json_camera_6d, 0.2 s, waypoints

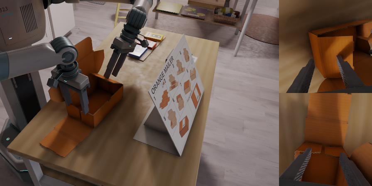R -241 50 945, -2 70 72, -87 -37 33, 73. L -124 -82 1071, -43 82 37, -41 19 -89, 57. Base. Camera 768, 6 -74 -67
{"right": {"position": [-0.241, 0.050, 0.945], "rotation": [-0.498, 0.614, -0.612, -0.867, -0.370, 0.334], "gripper": 0.073}, "left": {"position": [-0.124, -0.082, 1.071], "rotation": [0.804, 0.539, -0.252, -0.407, 0.190, -0.893], "gripper": 0.057}, "base": [0.000, 0.000, 0.000]}

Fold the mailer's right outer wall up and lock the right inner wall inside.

{"right": {"position": [-0.243, 0.065, 0.955], "rotation": [-0.500, 0.607, -0.618, -0.866, -0.370, 0.337], "gripper": 0.073}, "left": {"position": [-0.134, -0.036, 1.091], "rotation": [0.820, 0.529, -0.220, -0.447, 0.350, -0.823], "gripper": 0.053}, "base": [0.000, 0.000, -0.001]}
